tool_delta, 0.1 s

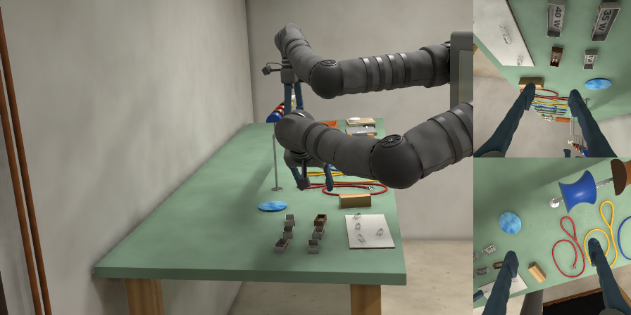R 163 310 1816, 0 100 0, 39 0 92, 124. L 179 435 1475, 24 73 64, -94 0 35, 60. Camera 562, -2 23 97, 100 8 0

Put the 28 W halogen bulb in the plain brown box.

done
